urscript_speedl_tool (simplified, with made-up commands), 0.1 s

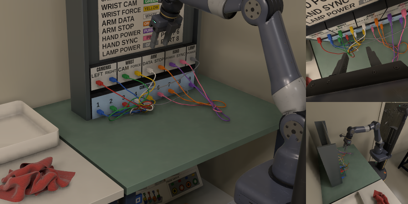R 33 498 1656, -24 92 30, 78 0 62, 50. Base. Camera 795, 1 40 91, 100 -2 0

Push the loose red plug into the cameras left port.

speedl(in_tool([-0.036, 0.172, -0.119, 0.01, -0.06, 0.01]), a=5)
rq_move(140)
set_base([0.000, 0.000, 0.00])
